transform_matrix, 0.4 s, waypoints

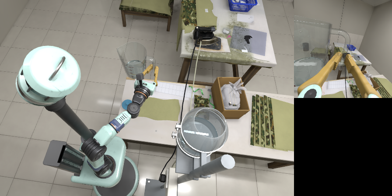R 255 406 791, 25 97 -3, 97 -25 -6, 9. Camera 284 -98 1486, -5 45 -89, 99 13 1
matrix: 0.063 0.966 0.250 0.255 0.015 -0.252 0.968 0.406 0.998 -0.058 -0.031 0.791; gripper: 0.009

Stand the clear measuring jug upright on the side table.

matrix: 0.071 0.966 0.250 0.255 0.013 -0.251 0.968 0.405 0.997 -0.066 -0.031 0.689; gripper: 0.000
